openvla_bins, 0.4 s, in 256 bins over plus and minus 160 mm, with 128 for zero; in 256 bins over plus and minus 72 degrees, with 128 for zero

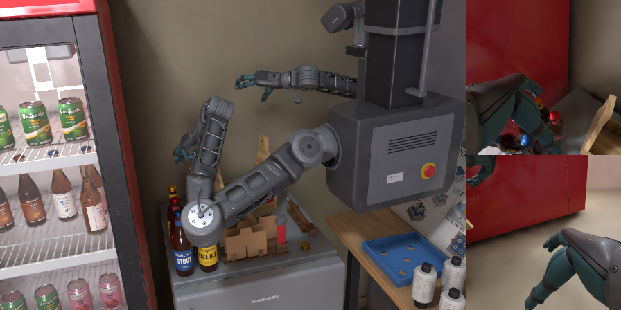R 66 -232 1531, -54 31 78, -82 -38 -42, 96, tips 15 -12 123, 23 106 124, 6 106 125, -10 40 66. L -114 11 1349, 15 73 66, 99 -9 -13, 96, tips 15 12 123, 23 -106 124, 6 -106 125, -10 -40 66. Base. Camera 843, -6 -92 -39

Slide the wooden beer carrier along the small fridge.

148 152 123 102 136 114 255 128 128 128 128 128 128 128 128 128 128 128 128 128 128 128 128 128 128 255 128 128 128 128 128 128 128 128 128 128 128 128 128 128 128
